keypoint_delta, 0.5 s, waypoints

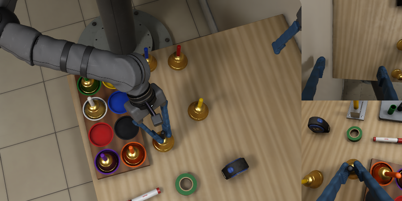R 0 1091 269, 31 86 -40, -79 0 -61, 11. L 367 957 481, 0 100 0, -98 0 -19, 124. Camera 1199, -3 95 32, 100 3 0

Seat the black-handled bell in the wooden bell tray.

R396490541496501499514501511 L500500500
